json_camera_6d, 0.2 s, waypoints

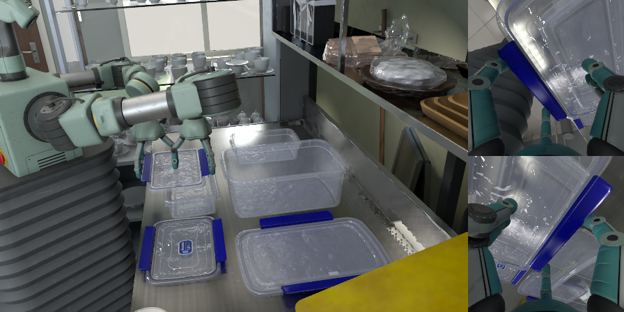R -108 20 1212, 5 90 43, 99 -10 11, 124, tips 0 -70 147, 61 35 147, -61 35 147. L -251 24 1220, 3 91 42, 99 -9 12, 124, tips 0 70 146, 61 -35 146, -61 -35 147. Base. Camera 645, -5 -90 -43
{"right": {"position": [-0.108, 0.020, 1.212], "rotation": [-0.143, -0.416, 0.898, 0.989, -0.103, 0.110], "gripper": 0.124, "thumb": [0.000, -0.070, 0.147], "index": [0.061, 0.035, 0.147], "middle": [-0.061, 0.035, 0.147]}, "left": {"position": [-0.251, 0.024, 1.220], "rotation": [-0.141, -0.415, 0.899, 0.989, -0.087, 0.115], "gripper": 0.124, "thumb": [0.000, 0.070, 0.146], "index": [0.061, -0.035, 0.146], "middle": [-0.061, -0.035, 0.147]}, "base": [0.000, 0.000, 0.000]}

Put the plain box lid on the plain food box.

{"right": {"position": [-0.083, 0.036, 1.198], "rotation": [-0.155, -0.394, 0.906, 0.988, -0.067, 0.140], "gripper": 0.110, "thumb": [0.000, -0.070, 0.146], "index": [0.061, 0.028, 0.147], "middle": [-0.061, 0.030, 0.146]}, "left": {"position": [-0.221, 0.035, 1.203], "rotation": [-0.146, -0.398, 0.906, 0.989, -0.060, 0.133], "gripper": 0.110, "thumb": [0.000, 0.070, 0.146], "index": [0.061, -0.029, 0.147], "middle": [-0.060, -0.027, 0.147]}, "base": [0.000, 0.001, -0.001]}
